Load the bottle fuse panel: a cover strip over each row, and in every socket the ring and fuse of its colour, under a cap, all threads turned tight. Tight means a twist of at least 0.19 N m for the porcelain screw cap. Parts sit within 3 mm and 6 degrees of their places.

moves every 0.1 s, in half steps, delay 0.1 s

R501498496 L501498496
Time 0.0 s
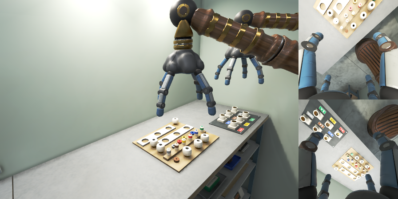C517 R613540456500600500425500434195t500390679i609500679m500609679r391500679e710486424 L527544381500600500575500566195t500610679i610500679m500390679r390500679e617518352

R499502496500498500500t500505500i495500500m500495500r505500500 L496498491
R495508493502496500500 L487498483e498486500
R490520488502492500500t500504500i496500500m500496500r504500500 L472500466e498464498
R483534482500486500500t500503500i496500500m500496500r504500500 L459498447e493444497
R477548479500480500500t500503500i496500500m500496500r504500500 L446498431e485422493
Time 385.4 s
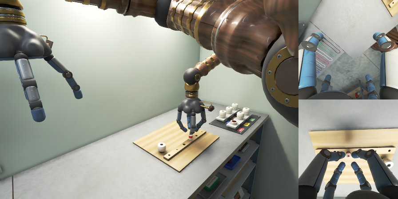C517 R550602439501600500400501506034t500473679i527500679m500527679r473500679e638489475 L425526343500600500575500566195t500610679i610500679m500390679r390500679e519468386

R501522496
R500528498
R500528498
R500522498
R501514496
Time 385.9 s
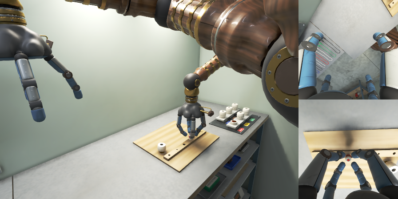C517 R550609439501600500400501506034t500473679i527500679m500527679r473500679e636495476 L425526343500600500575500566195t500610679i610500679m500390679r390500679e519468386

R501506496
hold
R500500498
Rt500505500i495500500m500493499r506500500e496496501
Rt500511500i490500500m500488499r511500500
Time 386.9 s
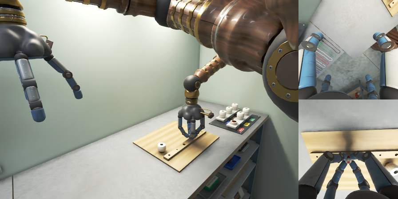C517 R550610439500600500400500506016t500482678i519500678m500517678r483500678e636495476 L425526343500600500575500566195t500610679i610500679m500390679r390500679e519467387

Rt500511494i485500492
hold
hold
R500488498r513500493
R502476498
R508460502
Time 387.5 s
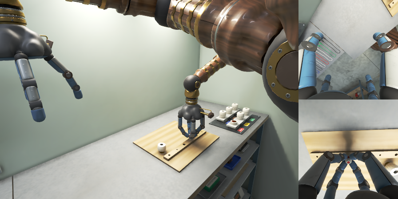C517 R550609439500600500400500506015t500482678i518500677m500517678r483500677e637493476 L425526343500600500575500566195t500610679i610500679m500390679r390500679e519467387

R519450506
R539454518e548462493
R562466528e571468491
R584480541e596474486
R602492550e614478479
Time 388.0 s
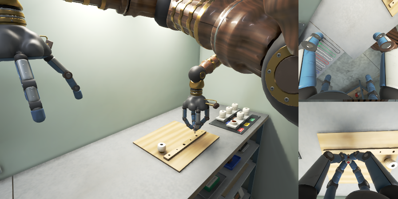C517 R561598444500600500400500506015t500482678i518500677m500517678r483500677e654483473 L425526343500600500575500566195t500610679i610500679m500390679r390500679e519467386

R612498554e619484472
R616496555e617482463
R616500555e612482456
R614500554e605484451
R614496554e600484446
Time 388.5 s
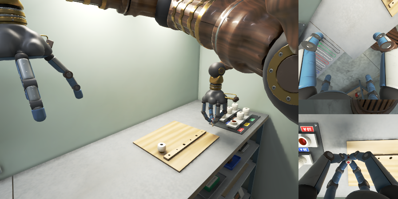C517 R592598459500600500400500506015t500482678i518500677m500517678r483500677e688478461 L426526343500600500575500566195t500610679i610500679m500390679r390500679e519468386

R612496552e586486445
R601498548e569486450
R586498541e555492458
R569498534e541496467
R552498524e527498477
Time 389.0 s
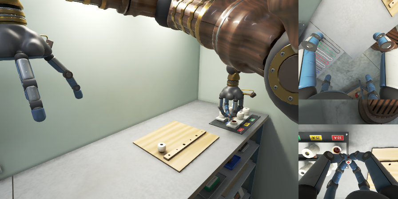C517 R620598473500600500400500506015t500482678i518500677m500517678r483500677e708474446 L425526343500600500575500566195t500610679i610500679m500390679r390500679e518468386

R533498517e515500487
R521498508e507502493
hold
R502496498m501483490r512500493
hold
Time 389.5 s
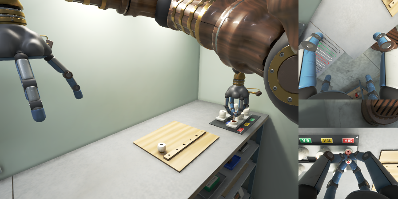C517 R627598476500600500400500506015t500482678i518500677m500517678r483500677e711474443 L425526343500600500575500566195t500610679i610500679m500390679r390500679e518468386

hold
hold
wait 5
R500504498r511499494
R500512498
R500522498
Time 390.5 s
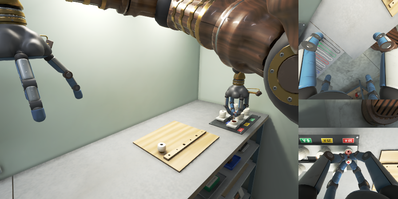C517 R627599477500600500400500506015t500482678i519500678m501517678r483500677e711475444 L425526343500600500575500566195t500610679i610500679m500390679r390500679e518468386

R500528498
R500526498
R501520496
R501512496
R501506496
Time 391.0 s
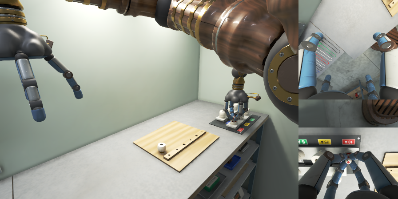C517 R627606477500600500400500506015t500482678i519500678m501517678r483500677e711480446 L425526343500600500575500566195t500610679i610500679m500390679r390500679e518468386

hold
hold
hold
R498504498e495502507
R498508498e492506509
R500506498e497508506
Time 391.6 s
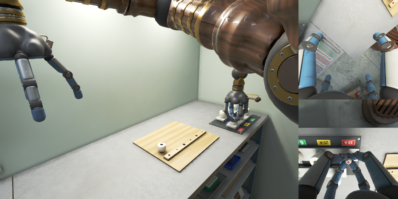C517 R627607477500600500400500506015t500482678i519500678m501517678r483500677e710481447 L425526343500600500575500566195t500610679i610500679m500390679r390500679e518468386

R500504498t500508495i489500494m500487492r508500496e499506504
Rt500503499i496500499m500495498r503500499
Rt500499500i501500500m500501500r499500500
Rt500499500m500502500r499500500
Rt500499499i502500499m500502500r498500499
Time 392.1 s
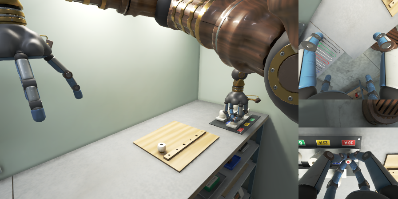C517 R627608477500600500400500506018t500480679i519500678m501518678r482500678e710481447 L425526343500600500575500566195t500610679i610500679m500390679r390500679e518468386

Rt500498499i503500500m500503500r498500500
Rt500495500i506500501m500507501r494500501
Rt500494500i508501501m500509501r492500501
Rt500496501i509501502m499510502
Rt500498501i504500502m499506502
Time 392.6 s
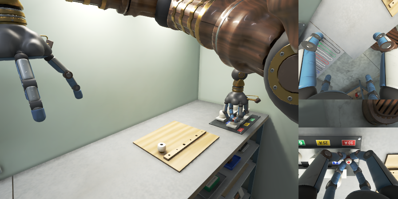C517 R627608477500600500400500506030t500475678i526500678m501525678r476500678e710481447 L425526343500600500575500566195t500610679i610500679m500390679r390500679e518468386

Ri500500501m499501501
Ri498500500m500499500r500500501
hold
Rm500499500
hold
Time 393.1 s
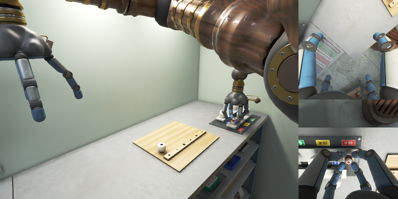C517 R627608477500600500400500506034t500473679i527500679m500528679r473500679e710481447 L425526343500600500575500566195t500610679i610500679m500390679r390500679e518468386

hold
hold
R501490496
R499480496t500497500i502500500m500502500r497500500
R497468495500498500500t500492500i508500500m500508500r492500500
